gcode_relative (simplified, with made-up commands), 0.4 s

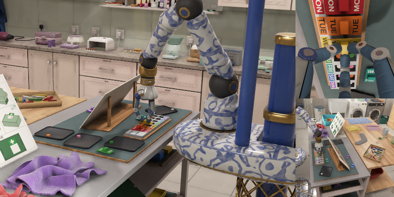R 372 16 55, -1 1 -100, 85 -52 -2, 10, tips 0 -14 146, 12 6 145, -9 6 145. Base. Camera -315 1576 608, 39 -88 -26, -91 -41 4

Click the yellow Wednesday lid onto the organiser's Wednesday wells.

G91 G1 X-0.1 Y-0.1 Z-6.8 A0.0 B0.0 C0.0 S0.0
